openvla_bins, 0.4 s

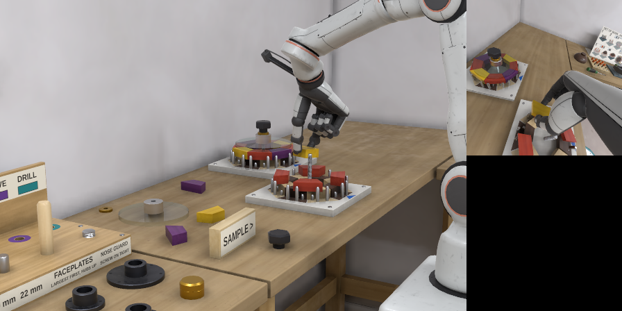R 180 -25 1825, -22 92 33, 70 -9 71, 15, tips 21 41 176, 21 91 178, 10 64 89, -14 60 80, -31 59 72. Base. Camera 503, -1 -97 -22

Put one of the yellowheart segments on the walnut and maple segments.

175 146 113 129 157 135 1 128 128 128 128 128 128 128 128 128 128 128 128 128 128 128 128 128 128
